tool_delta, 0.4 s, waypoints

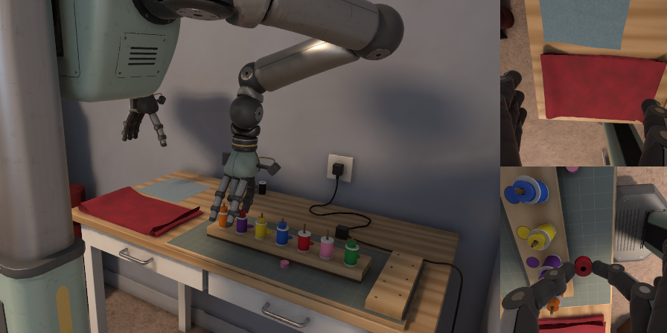R -8 372 904, -2 100 -3, -51 -3 -86, 16, tips 0 -18 145, 23 88 140, 0 16 146, -23 87 141. L -326 289 1271, 0 100 0, 85 0 -53, 126, tips 0 76 145, 23 -74 147, 0 -74 147, -23 -74 147. Base. Camera 501, 1 28 96, 100 -3 0

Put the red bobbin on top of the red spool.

R597466497499500500485t500504498i500500500m500492497r500496502 L500500500 B500500500
